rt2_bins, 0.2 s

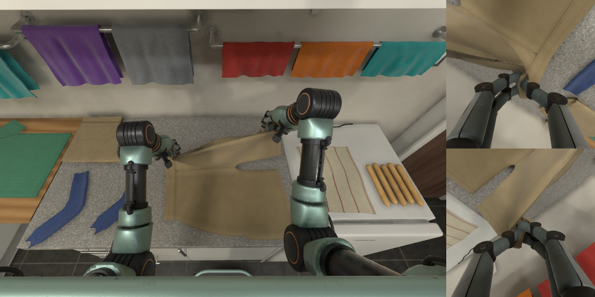R 575 -160 408, 49 21 -85, 35 84 41, 0, tips 0 -6 144, 12 5 147, -12 5 145. L 536 190 309, 39 -11 -91, -44 85 -29, 0, tips 0 6 145, 12 -8 148, -12 -5 147. Base. Head 0 54. Camera 127 0 909, 58 0 -81, 0 -100 0

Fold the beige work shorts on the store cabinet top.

0 127 128 118 127 128 129 255 128 128 128 128 128 128 128 128 128 127 128 126 129 128 125 255 128 128 128 128 128 128 128 128 128 128 128 128 128 128
